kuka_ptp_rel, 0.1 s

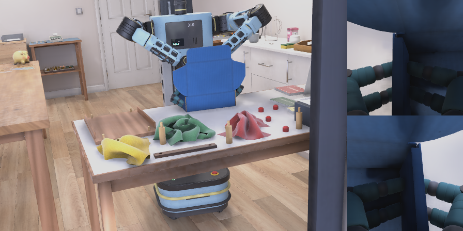R joints 102 18 -129 104 -128 67 9, 534 -101 10, 60 -18 -78, -1 -98 22, 4, tips 18 -7 106, 19 14 107, -19 11 106, -19 -10 103. L joints 104 25 -129 109 -127 63 7, 527 122 16, 56 13 -82, 1 -99 -15, 4, tips 19 7 107, 19 -13 108, -19 -9 107, -19 11 105. Torso joints 592. Base. Camera 2248 -413 491, -95 14 -28, 17 98 -7

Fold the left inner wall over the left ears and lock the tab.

R: PTP_REL {A1 -0.14, A2 0.01, A3 0.04, A4 -1.06, A5 -0.07, A6 -1.02, A7 -1.06}
R: GRIP(0.0)
L: PTP_REL {A1 -0.18, A2 -0.20, A3 0.21, A4 -0.93, A5 0.52, A6 -0.06, A7 -0.32}
L: GRIP(0.0)
